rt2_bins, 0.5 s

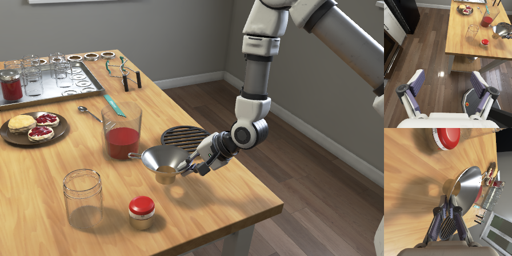R 537 -335 1015, 67 -11 -73, 73 -11 68, 5. L 545 268 1256, 58 -51 -64, -66 -75 0, 96. Camera 365 409 1596, 18 -84 -51, -96 -26 8

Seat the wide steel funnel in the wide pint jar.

0 167 162 182 125 127 163 255 128 128 128 128 128 128 0
